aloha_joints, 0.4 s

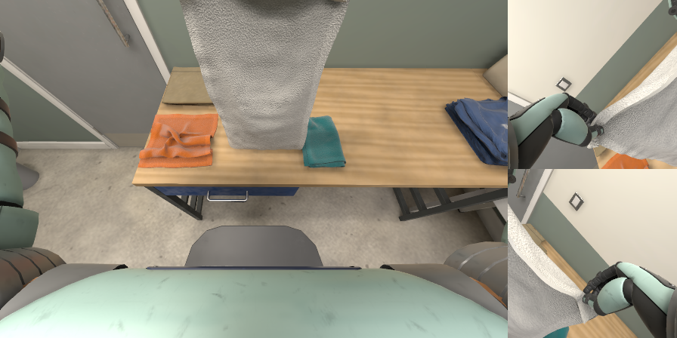R joints 113 63 -62 106 118 -113 105, 487 -125 1281, 10 0 -99, 99 0 10, 0, tips 14 38 102, 19 50 105, 4 49 104. L joints 101 49 -42 103 122 -141 120, 487 96 1282, 10 0 -99, -99 1 -10, 0, tips 15 -36 103, 19 -50 105, 6 -46 104. Torso joints 272. Base. Head 0 57. Camera 111 0 1380, 46 0 -89, 0 -100 0
[1.756, 0.850, -0.724, 1.803, 2.134, -2.458, 2.095, 0.00, 0.015, -0.036, 0.103, 0.019, -0.050, 0.105, 0.006, -0.046, 0.104, 1.975, 1.103, -1.090, 1.851, 2.068, -1.980, 1.833, 0.00, 0.014, 0.038, 0.102, 0.019, 0.050, 0.105, 0.004, 0.049, 0.104, 0.272, 0.000, 0.000, 0.000, 0.001, 1.000]

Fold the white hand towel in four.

[1.906, 0.955, -0.810, 1.892, 2.314, -2.435, 2.200, 0.00, 0.018, -0.069, 0.081, 0.016, -0.024, 0.092, 0.004, -0.036, 0.098, 2.100, 1.166, -1.112, 1.936, 2.227, -2.041, 1.928, 0.00, 0.019, 0.068, 0.083, 0.016, 0.025, 0.092, 0.004, 0.038, 0.099, 0.272, 0.000, 0.000, 0.000, -0.002, 0.999]
